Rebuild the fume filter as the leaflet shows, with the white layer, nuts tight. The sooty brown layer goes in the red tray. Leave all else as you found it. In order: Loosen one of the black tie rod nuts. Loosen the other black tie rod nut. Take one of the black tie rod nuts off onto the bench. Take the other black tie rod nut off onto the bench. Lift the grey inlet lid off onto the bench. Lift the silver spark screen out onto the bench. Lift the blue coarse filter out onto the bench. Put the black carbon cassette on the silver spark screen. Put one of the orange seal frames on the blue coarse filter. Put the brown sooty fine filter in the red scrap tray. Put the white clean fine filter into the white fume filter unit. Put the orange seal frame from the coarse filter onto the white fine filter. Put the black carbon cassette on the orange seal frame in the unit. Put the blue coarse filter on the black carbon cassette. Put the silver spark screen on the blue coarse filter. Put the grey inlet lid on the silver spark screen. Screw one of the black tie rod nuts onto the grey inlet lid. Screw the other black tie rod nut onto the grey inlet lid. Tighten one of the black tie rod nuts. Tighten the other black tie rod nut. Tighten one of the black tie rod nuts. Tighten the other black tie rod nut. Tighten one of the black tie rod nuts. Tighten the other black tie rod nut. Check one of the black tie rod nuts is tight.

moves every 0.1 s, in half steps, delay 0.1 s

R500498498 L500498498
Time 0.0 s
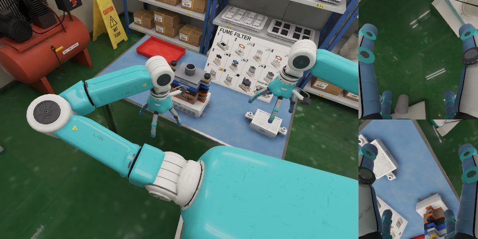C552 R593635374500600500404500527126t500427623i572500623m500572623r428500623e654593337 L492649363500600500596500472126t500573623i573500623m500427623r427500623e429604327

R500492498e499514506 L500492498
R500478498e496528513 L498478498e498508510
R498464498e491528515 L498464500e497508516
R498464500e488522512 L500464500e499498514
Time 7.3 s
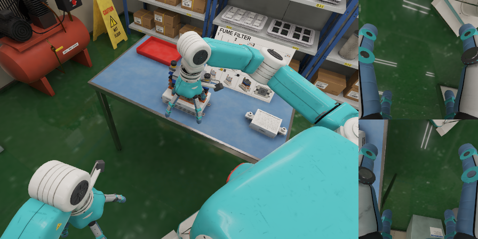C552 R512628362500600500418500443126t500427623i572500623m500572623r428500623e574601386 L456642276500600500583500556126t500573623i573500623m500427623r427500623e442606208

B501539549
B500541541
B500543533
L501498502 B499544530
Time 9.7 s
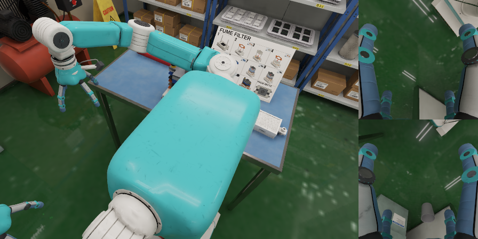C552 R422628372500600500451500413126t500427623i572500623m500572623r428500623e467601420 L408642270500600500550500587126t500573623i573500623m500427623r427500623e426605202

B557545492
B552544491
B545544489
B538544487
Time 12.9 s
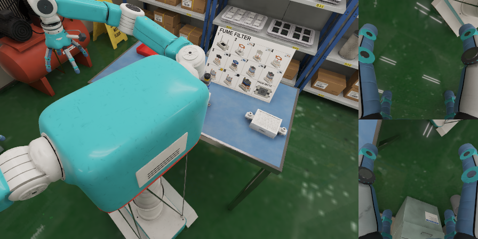C552 R403628415500600500426500432126t500427623i572500623m500572623r428500623e461601447 L359642323500600500574500567126t500573623i573500623m500427623r427500623e354605253

B504484425
B505482423
B505480424
B506477424
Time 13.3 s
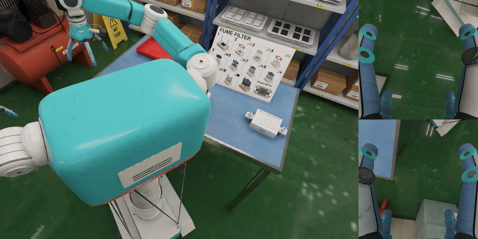C552 R420628429500600500413500451126t500427623i572500623m500572623r428500623e483601447 L356642350500600500587500549126t500573623i573500623m500427623r427500623e335605282

R501498498 B506475423
B506472427
L502498501 B506470430
B506467430
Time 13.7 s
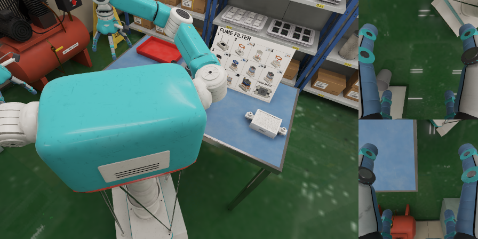C552 R441628442500600500403500475126t500427623i572500623m500572623r428500623e508601443 L359642381500600500597500525126t500573623i573500623m500427623r427500623e321605322

R502498501 B505465435
B504463435
B504460437
B504457441
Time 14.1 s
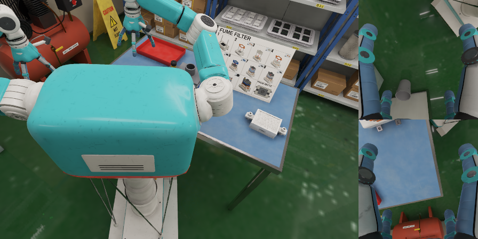C552 R465628449500600500400500501126t500427623i572500623m500572623r428500623e530601433 L370642412500600500600500498126t500573623i573500623m500427623r427500623e318605364

B503455441
B503452444
B503450448
B502448451
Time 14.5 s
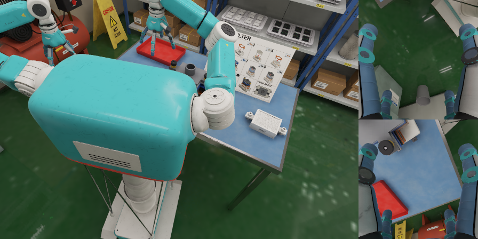C552 R487628451500600500403500524126t500427623i572500623m500572623r428500623e546601420 L386642436500600500597500476126t500573623i573500623m500427623r427500623e325605402

B501446453
L500496498 B500443459
B500441465
B500439470
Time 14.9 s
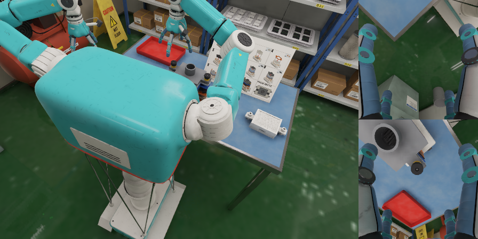C552 R506628449500600500409500542126t500427623i572500623m500572623r428500623e558601407 L404642455500600500590500457126t500573623i573500623m500427623r427500623e338605433

B499437474
L499498498 B498436479
B498434481
B499434470
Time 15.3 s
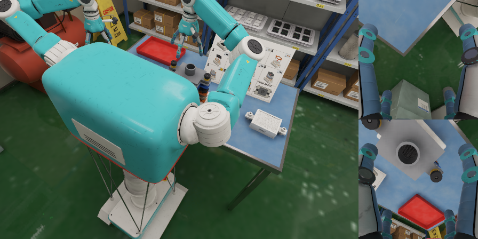C552 R517629447500600500414500552126t500427623i572500623m500572623r428500623e563601400 L416642463500600500585500448126t500573623i573500623m500427623r427500623e347605448

B500434464
B502434474
B503433490
hold
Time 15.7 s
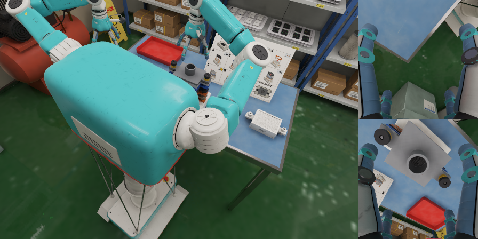C552 R524629443500600500419500558126t500427623i572500623m500572623r428500623e566601392 L424642467500600500581500441126t500573623i573500623m500427623r427500623e354605457

hold
hold
hold
hold
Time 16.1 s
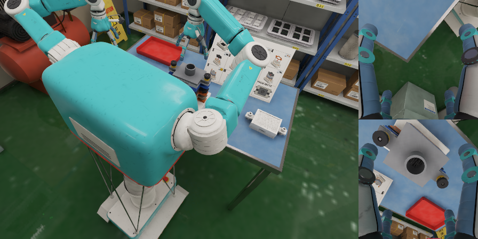C552 R523628441500600500419500558126t500427623i572500623m500572623r428500623e566601391 L424642466500600500581500441126t500573623i573500623m500427623r427500623e354605457

hold
hold
hold
L497498499
